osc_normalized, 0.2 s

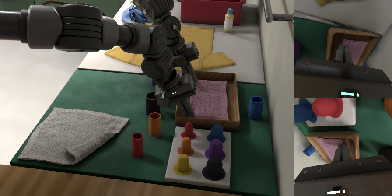R 716 -21 29, 47 12 -88, -88 11 -46, 4. L 740 187 29, 45 -6 -89, 88 -11 45, 4. Camera 621 -1042 716, -3 85 -53, 100 3 -1

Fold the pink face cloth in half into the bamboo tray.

[0.000, 0.000, 0.000, 0.000, 0.000, 0.000, 0.54, -0.002, 0.001, -0.002, 0.000, 0.000, 0.000, 0.55]
